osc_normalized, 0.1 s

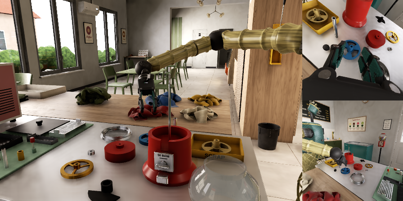R 716 -466 141, 4 71 -70, 100 -6 0, 48. Base. Camera 903 513 415, -19 -95 -24, -98 20 -2

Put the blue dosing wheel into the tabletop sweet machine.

[0.002, 0.009, -0.074, 0.000, 0.000, 0.000, 0.15, 0.000, 0.000, 0.000]
